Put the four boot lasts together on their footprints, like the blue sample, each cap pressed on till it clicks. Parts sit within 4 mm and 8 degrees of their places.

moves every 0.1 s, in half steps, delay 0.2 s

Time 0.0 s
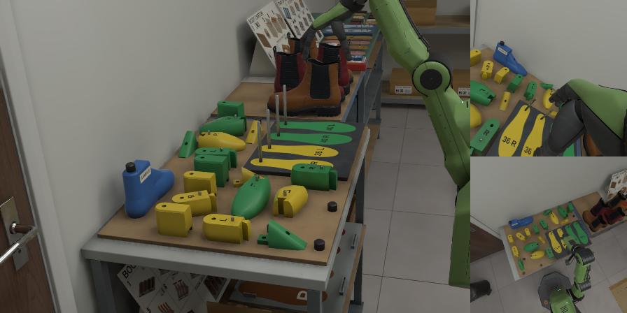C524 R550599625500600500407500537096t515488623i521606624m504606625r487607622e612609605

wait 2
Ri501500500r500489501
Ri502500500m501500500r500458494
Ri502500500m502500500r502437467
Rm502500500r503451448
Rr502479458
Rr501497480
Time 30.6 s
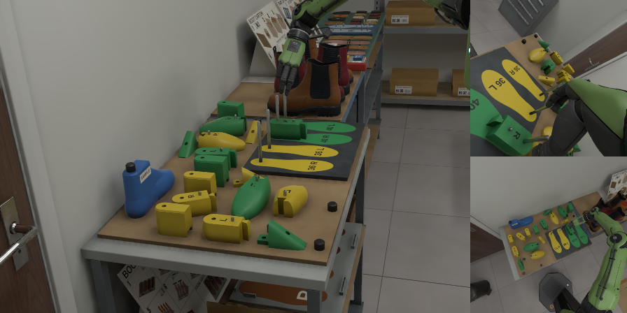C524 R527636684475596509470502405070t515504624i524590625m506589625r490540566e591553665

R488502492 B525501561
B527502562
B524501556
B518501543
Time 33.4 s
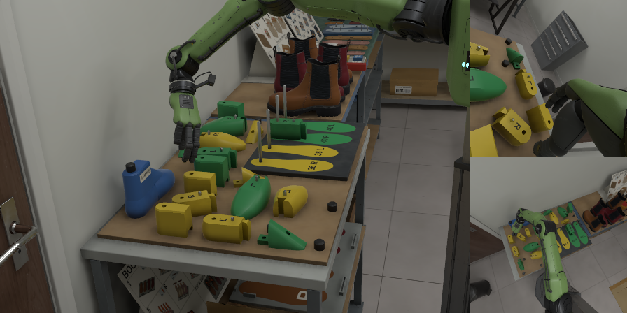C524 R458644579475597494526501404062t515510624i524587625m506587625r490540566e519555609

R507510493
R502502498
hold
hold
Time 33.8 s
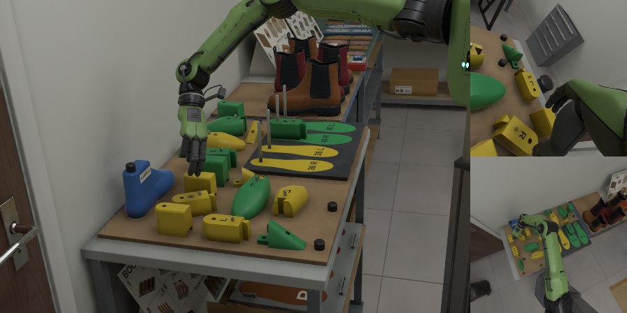C524 R461648576475597494522500402066t515506624i524587625m506587625r490540566e520556610

R502504500
R502514500e500514498
R500530500e500530498
R498544500e500542498
R498554498e500546500
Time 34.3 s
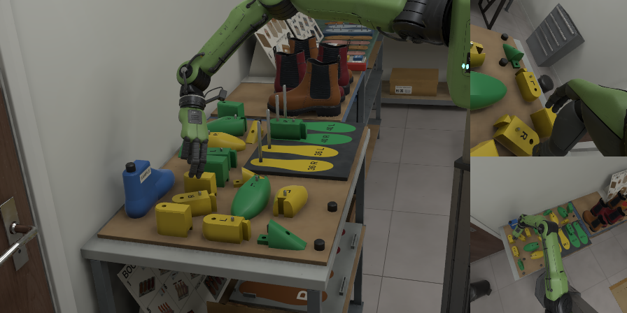C524 R461651576475597494522500402066t515506624i524587625m506587625r490540566e520559610

R498558498e500548500
R500554500e500546500
R498550500e500546500
R498546500e500544498
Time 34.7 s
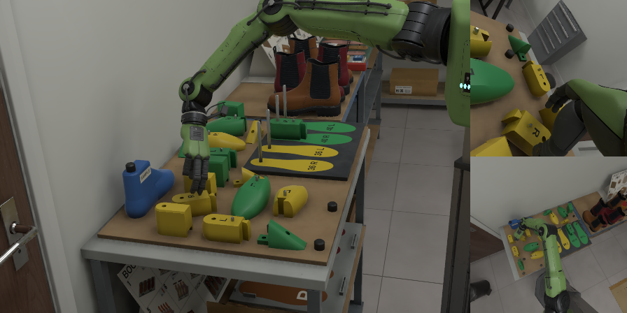C524 R461663576474596495521501402066t515506624i524587625m506587625r490540566e520570610

R496546499e500544498
R498548498e500544498
R498542498e500544498
R498530500e497538496
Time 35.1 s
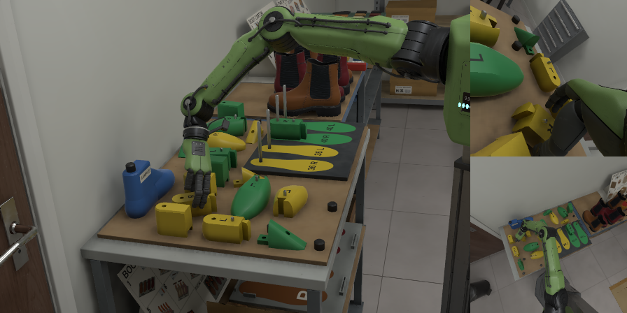C524 R461672576474596495521501402066t515506624i524587625m506587625r490540566e520579610

R498514500e497520496
hold
hold
hold
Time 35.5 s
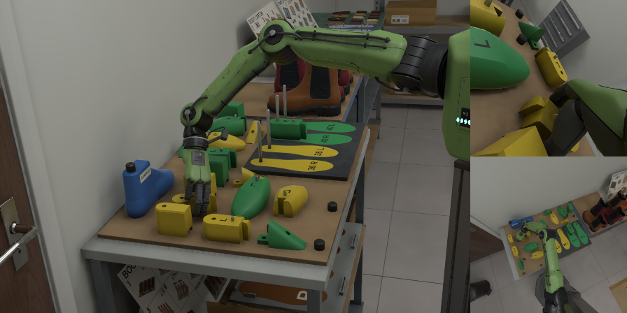C524 R461676576475597494522500402066t515506624i524587625m506587625r490540566e520585610

hold
Rt500504500i500497500m500497500
Rt500506500i500495500m500495500
Rm500495500
Rt500505500i500495500m500495500
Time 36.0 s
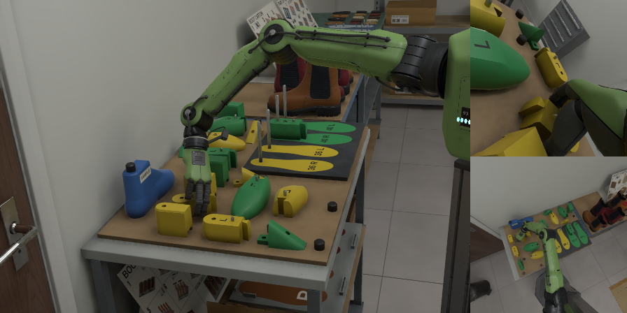C524 R461676576475597494522500402060t515509624i524585625m506585625r490540566e520584610

Rt500504500i500495500m500495500
Rt500499500i500495500m500495500
Ri500495500m500495500
Ri500495500m500499500
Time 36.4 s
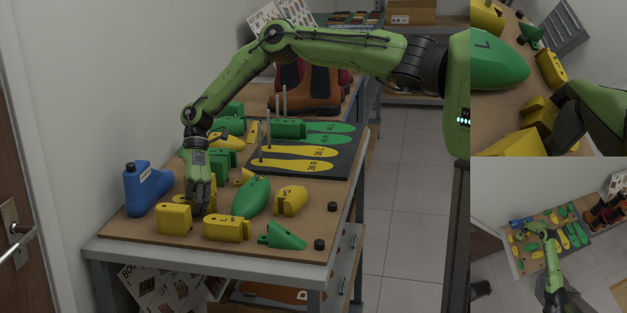C524 R461676576475597494522500402051t516513624i524579625m506579626r490540566e520584610

Ri500495500m500501500
Rt500507500m500496499r500500499
Rt501526496i499489498m500487497r500500497
Rt503543488i498481495m499479493
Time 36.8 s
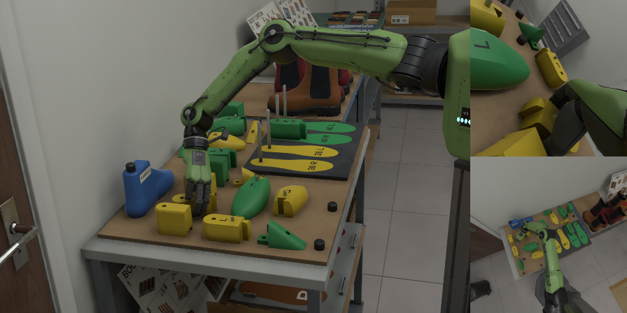C524 R461676576475597494522500402050t515511624i524575626m506577625r490540566e520584610

Rt504548484i497476493m499477492r500500497
Rt504548483i497474492m499475491r500500497
Rr500500497
Rr500500497
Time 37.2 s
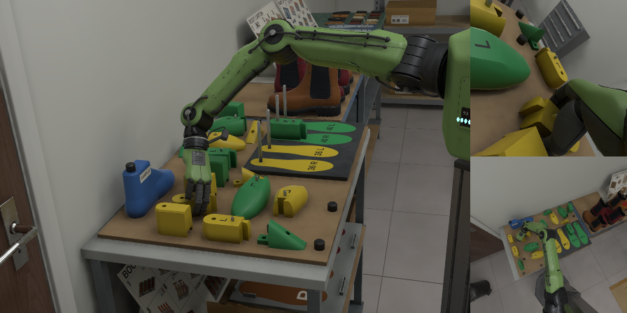C524 R461677576475597494522500402045t515514624i523574625m506575625r490540562e520584610

Rt504548482r500500497
hold
R500494500r500501498
R500484498e500484498
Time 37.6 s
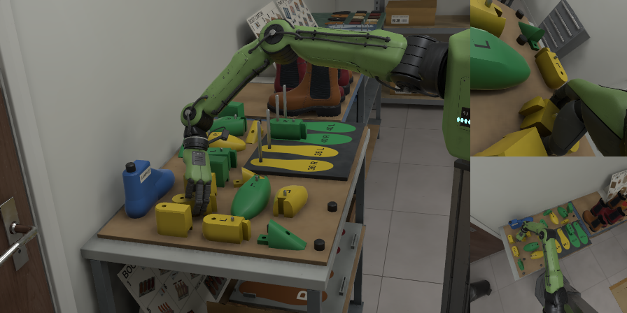C524 R461677576475597494522500402045t515515624i523574625m507575625r490540559e520584610

R500470498e500470498
R502458500r500501498e500460498
R502448500e500454498
R502440500e497450496
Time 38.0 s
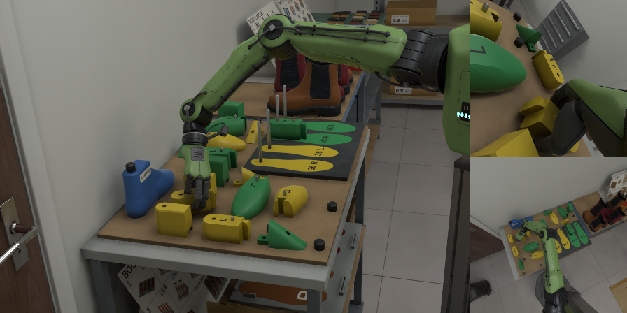C524 R461671576475597494522500402045t515515624i524574625m507575625r490542557e520579610

R502442500e497452496
R502446500e500452498
R504450499502502502500e500454498
R504452499e500454498
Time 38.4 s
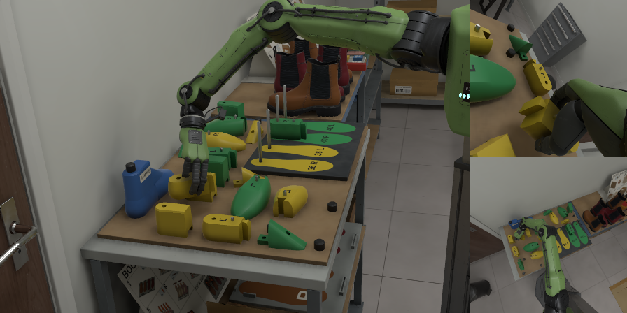C524 R461660576476597493522499403045t515515624i524574625m507575625r490542556e520569610

R504450501e500454498
R504450501e500454500
R502448500e500454500
R504450499e500454500
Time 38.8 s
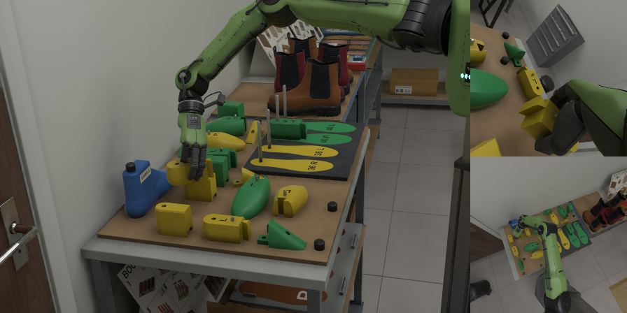C524 R461650576476597494522499403045t515515624i524574625m507575625r490542556e520559610

R504450499e500454500
R504450499e500454500
R504448499e500454500
R504452499e500454500
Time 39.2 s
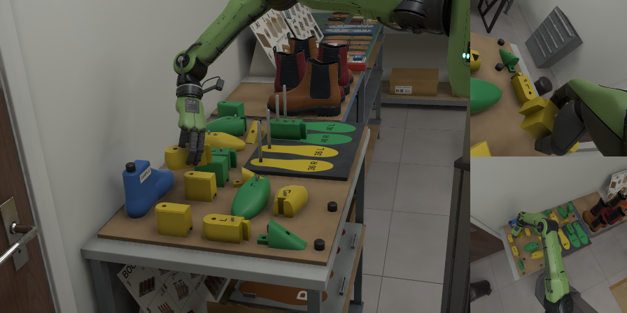C524 R461640576476597494522499402045t515515624i524574625m507575625r490542556e520549610

R502460500e500456502
R502472502e500466502
R502484500
R502496500
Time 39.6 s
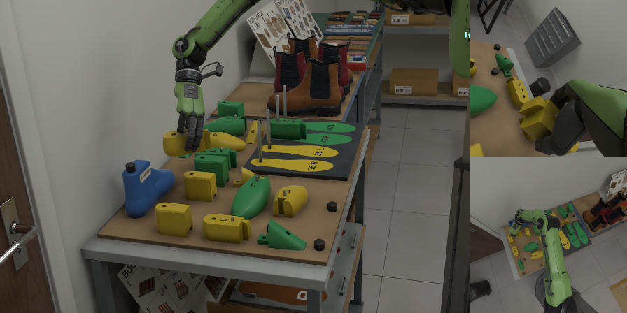C524 R461632576475597494522500402045t515515624i524574625m507575625r490542556e520540610

hold
hold
hold
hold
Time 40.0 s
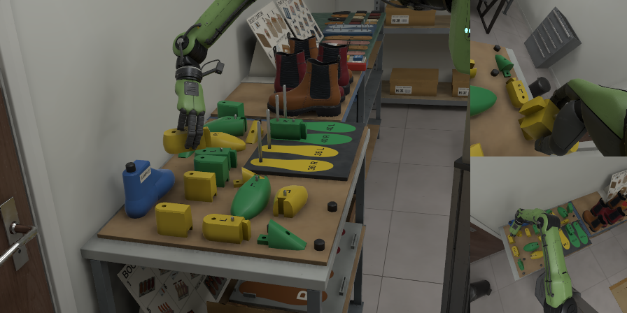C524 R461632576475597494522500402045t515515624i524574625m507575625r490542556e520540610

B500500496
B500500486
B500500472
R501498504 B500500458
B500500446
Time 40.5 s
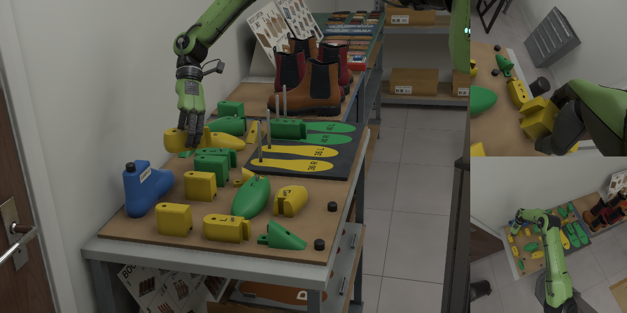C524 R462632580475597495519500402045t515515624i524574625m507575625r490542556e522539614

R503498504 B500500437
R502498502 B500500429
R502498502 B500500425
B500500422
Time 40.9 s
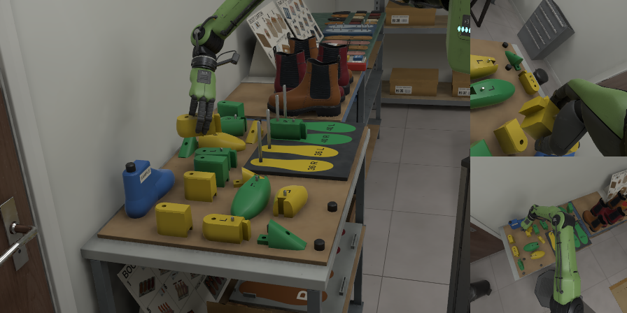C524 R472632612474597500501500400045t515515624i524574625m507575625r490542556e536540632

B500500422
B500500424
B500500429
B500500437
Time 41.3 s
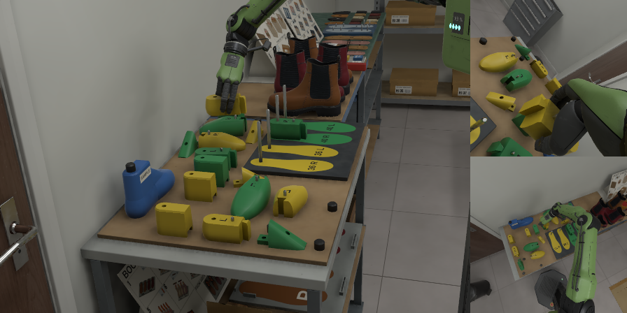C524 R489632643475597505481500402045t515515624i524574625m507575625r490542556e559540652

B500500446
B500500456
R497498496 B500500469
B500500483
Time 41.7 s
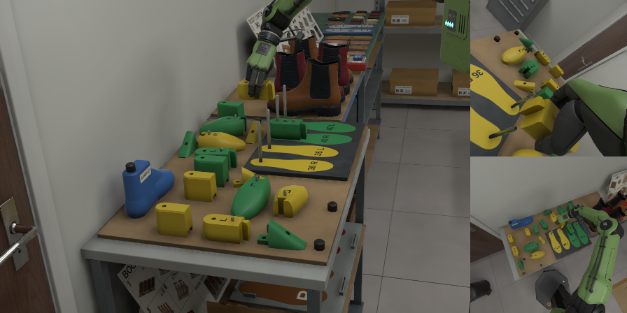C524 R509632667476597509464500407045t515515624i524574625m507575625r490542556e578540662

R497496494
hold
hold
hold
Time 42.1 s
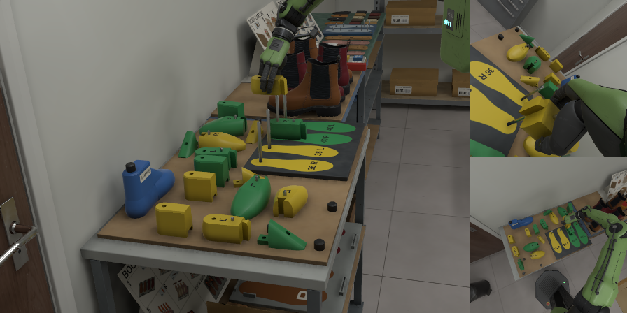C524 R514631672476597510459500409045t515515624i524574625m507575625r490542556e581539664

hold
R495504476
R488508451
R484512430500500502500
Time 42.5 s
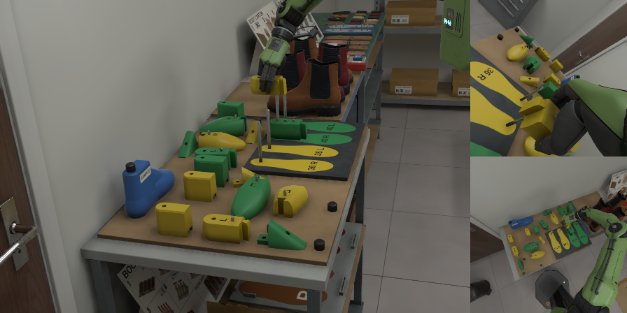C524 R514632670477597510459500409045t515515624i524574625m507575625r490542556e581539664

R485512421
R490512416500498502500
R494510416501498504500
R498508415
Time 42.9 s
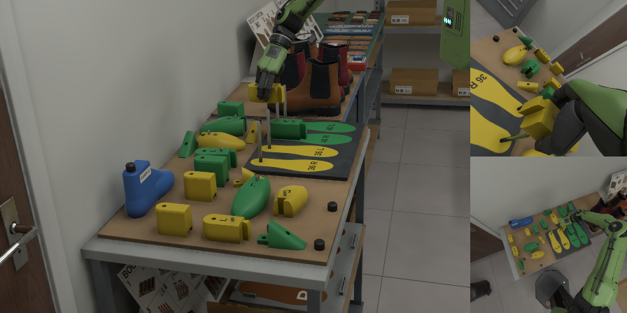C524 R511634657476596511459500409045t515515624i524574625m507575625r490542556e579536663

R502504418
R506500436
R506498456500500502500
R504498479
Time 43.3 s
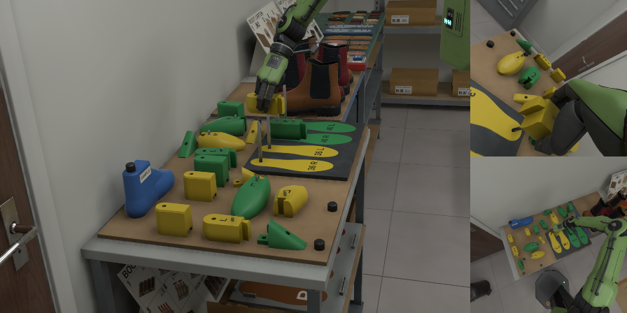C524 R511636640474596511460500408045t515515624i524574625m507575625r490542556e577535662

R501498494
R500498500
hold
hold
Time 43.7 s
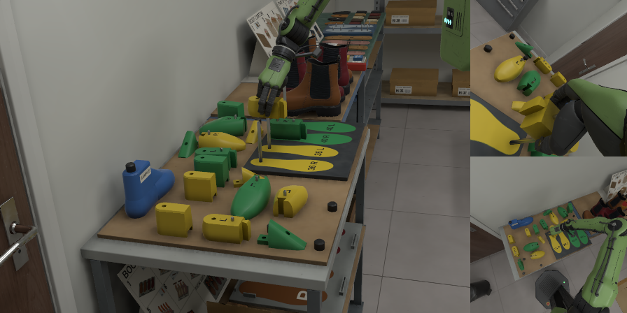C524 R511636636474596512460500408045t515515624i524574625m507575625r490542556e577534662

R500508498e500512500
R500524500e500528500
R500538500e500540500
R498540500e500542500
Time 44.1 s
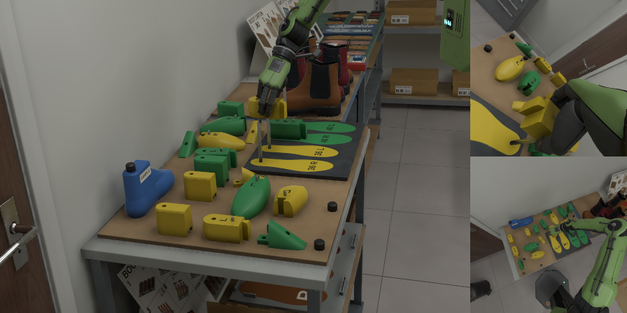C524 R511638636474596511460500408045t515515624i524574625m507575625r490542556e578537662

R498530498e500532500
Re500516500
hold
hold
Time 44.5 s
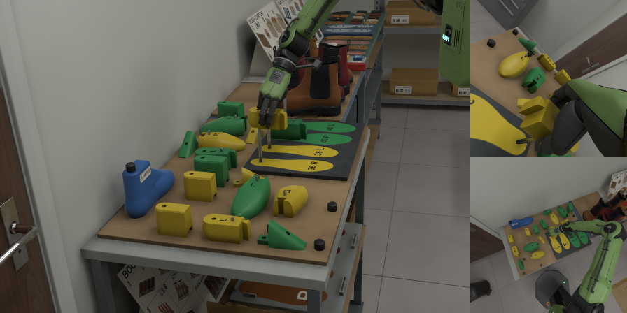C524 R511645636474596511460500408045t515515624i524574625m507575625r490542556e577543662

hold
hold
R500504500e500506500
R500514500e500518500
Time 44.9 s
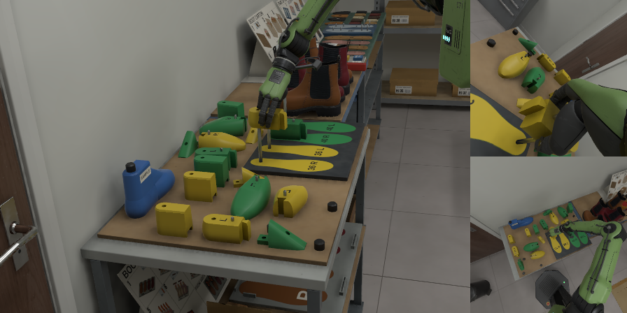C524 R511644636474596511460500408045t515515624i524574625m507575625r490542556e577543662

R500530500e500530500
R500544498e500542500
R500556498e500548500
R498554498e500548500
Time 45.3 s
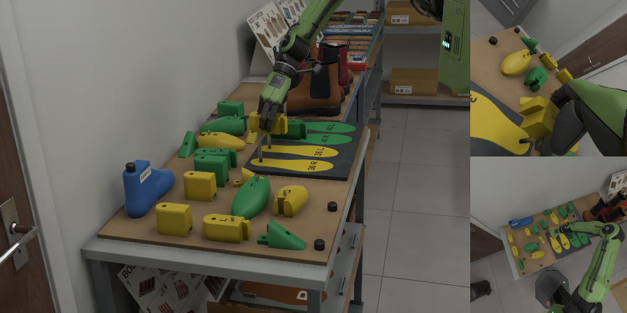C524 R511652636474596512460500408045t515515624i524574625m507575625r490542556e578549662

R498550498e500546500
R496548499e500546500
R498548498e500546500
R498550498e500546500
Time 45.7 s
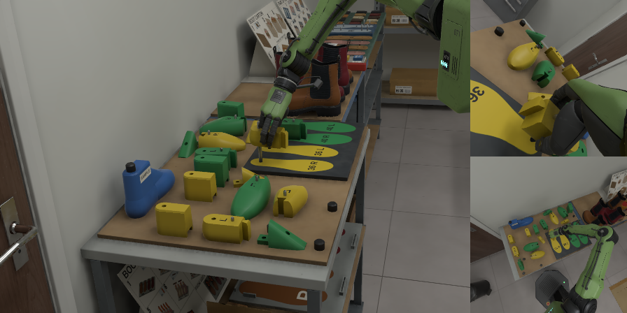C524 R512662636474596512460501408045t514515624i524574625m507575625r490542556e577559662

R498548498e500546500
R498546498e500546500
R496536499e500542500
R496520499t506548482r500501500e500526500
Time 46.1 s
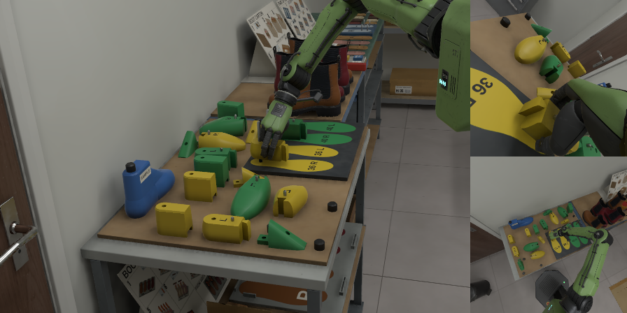C524 R512671636474596512460500408045t514515624i524574625m507575625r490542556e578569662

hold
hold
hold
hold
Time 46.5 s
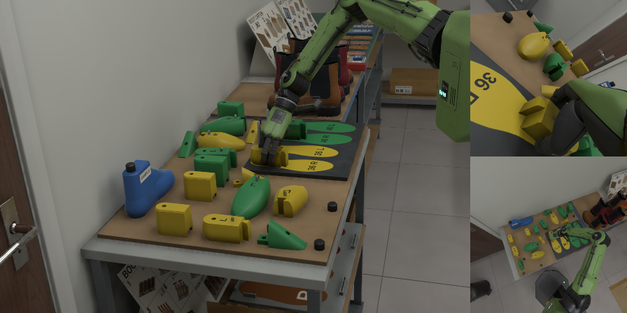C524 R511673636474596511460500408045t515514624i524574625m507575625r490543556e577572662

Rt504538489i499481495m499481493
Rt501513498i500493499m499493498
Rt500499500i500501500m500501500
Rt500498500i499502500m500502500
Rt500498500i499503500m500503500
Rt500497500i500504500m500504500
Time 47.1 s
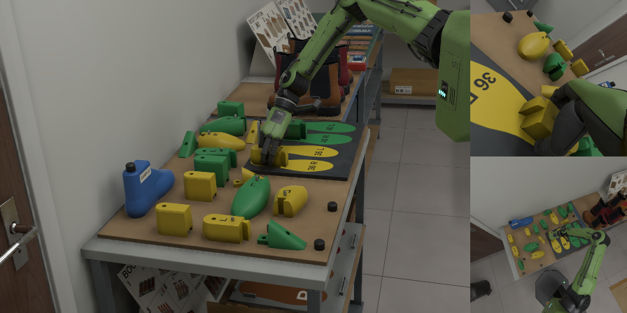C524 R511673636474596511460500408050t515511624i524576625m507577626r490543556e577572662

Rt500492500i500511500m500511500r500498504
Rr500499505
Rt500496500i500507500r500499505
Rt499500500r500499506
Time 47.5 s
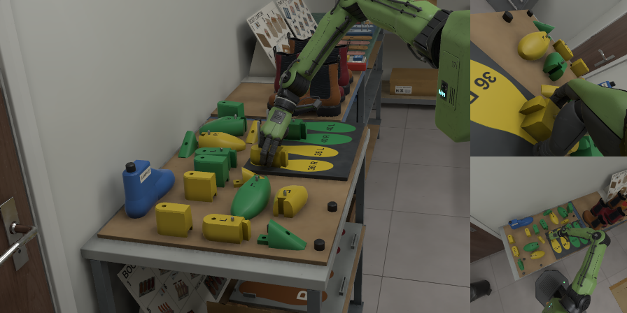C524 R511673636474596511460500408066t515505624i524586626m507586626r490542559e577572662

Rt500501500
Rr500499504
Rt500501500
hold
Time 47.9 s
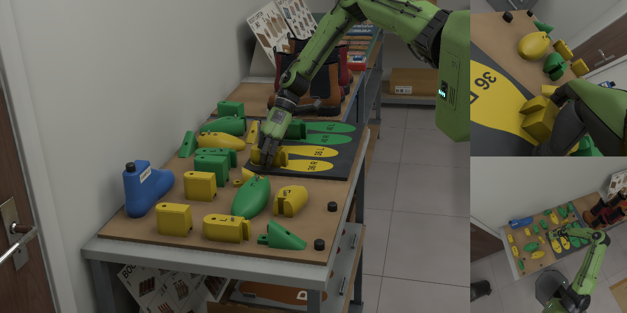C524 R511673636474596511460500408068t515505624i524588626m507588625r490540565e577572662

hold
R500496500
R500484500e500486500
R502466500e500468500
R502452500e500456500
R502442500e500452500
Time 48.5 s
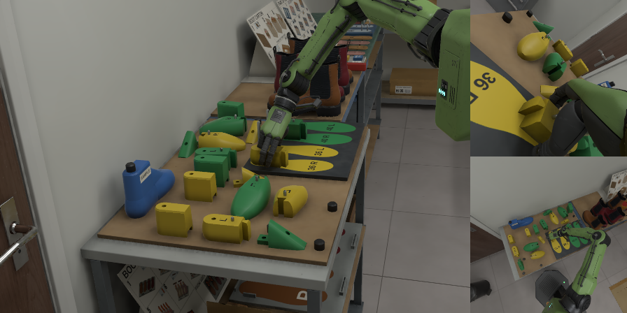C524 R511671636474596511460500408068t515505624i524588626m507588626r490540566e577568662

R502442500500500500500e500452500
R504444499e500454500
R504450499e500454500
R504460501e500458502
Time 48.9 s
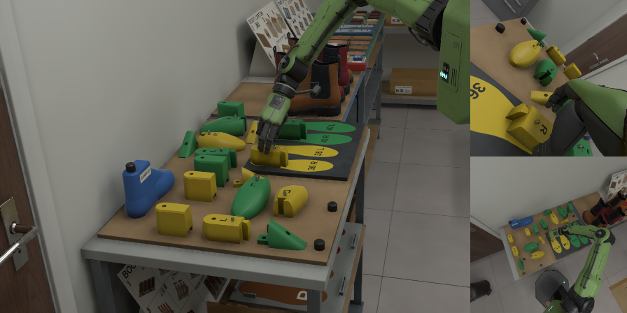C524 R511660636474596510461499408068t515505624i524588626m507588625r490540566e577558662

R506476501e502472502
R504492499
hold
hold
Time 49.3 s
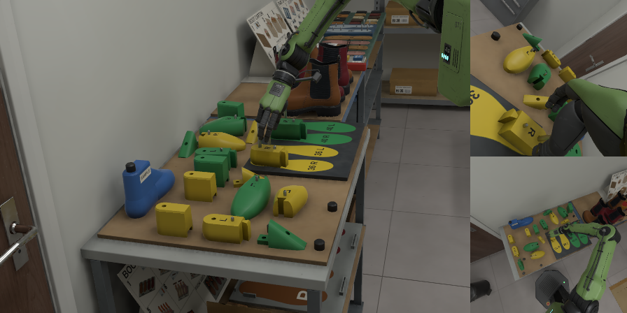C524 R512653636474596511460500408068t515505624i524588626m507588625r490540566e578552662

hold
hold
B500500503
B500500513
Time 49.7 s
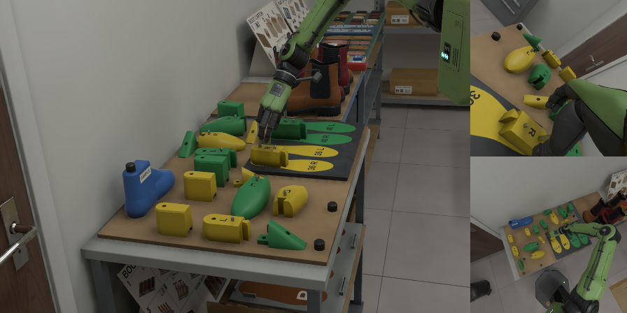C524 R511653636474596511460500408068t515505624i524588626m507588625r490540566e577552662

B500500526
B500500540
R497498496 B500500551
B500500561
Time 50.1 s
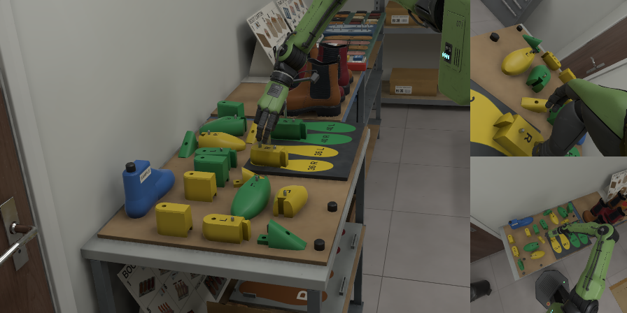C524 R507653630473596510465499406068t515505624i524588626m507588625r490540566e570552658

R499498496 B500500568
B500500574
B500500578
B500500579
